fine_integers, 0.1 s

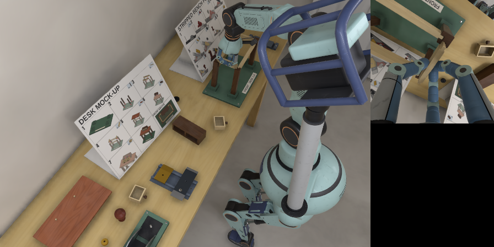R 343 -200 205, 5 -11 -99, 1 99 -11, 6, tips 0 -15 147, 6 7 145, -7 7 144. Base. Camera 15 799 1167, 28 -52 -80, -88 -47 1
34292,-19977,20532,88,30832,-1721,624,0,-1468,14714,647,657,14490,-676,662,14439,0,0,0

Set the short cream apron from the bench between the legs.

34352,-19996,20120,70,30981,-1770,0,0,-480,14209,146,-23,14102,-180,71,14105,-2,0,0
